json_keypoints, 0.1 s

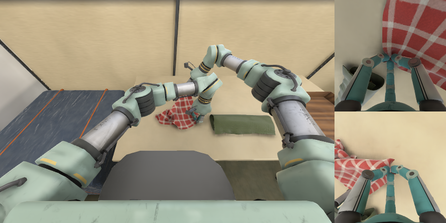R 656 -129 82, 5 42 -91, 52 -79 -33, 2, tips 0 -8 147, 8 5 147, -8 5 147. L 474 -173 16, 0 0 -100, 47 88 0, 5, tips 0 11 147, 10 -5 148, -8 -4 148. Base. Head 0 50. Camera 103 -2 529, 64 0 -77, 0 -100 0
{"right": {"points": [650.1, -178.8, 190.9, 650.1, -119.9, 85.7, 661.7, -137.3, 78.3], "thumb": [0.0, -8.3, 147.1], "index": [8.3, 4.8, 147.2], "middle": [-7.7, 5.4, 147.2]}, "left": {"points": [474.2, -172.9, 136.1, 480.3, -161.9, 16.1, 468.6, -183.8, 16.1], "thumb": [0.0, 11.1, 147.2], "index": [9.7, -4.8, 147.8], "middle": [-8.3, -4.3, 147.9]}, "base": [0.0, 0.0, 0.000], "head": [-0.001, 0.871]}

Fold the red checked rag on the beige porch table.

{"right": {"points": [650.8, -178.6, 190.6, 651.3, -120.6, 85.1, 661.7, -136.3, 78.4], "thumb": [0.0, 4.5, 139.8], "index": [-8.1, -4.4, 137.1], "middle": [7.7, -4.9, 137.1]}, "left": {"points": [474.8, -172.3, 132.5, 479.4, -163.2, 12.5, 470.1, -180.8, 12.5], "thumb": [0.0, 4.1, 144.2], "index": [0.7, 0.2, 142.8], "middle": [-0.3, -0.3, 142.9]}, "base": [0.0, -0.1, 0.000]}
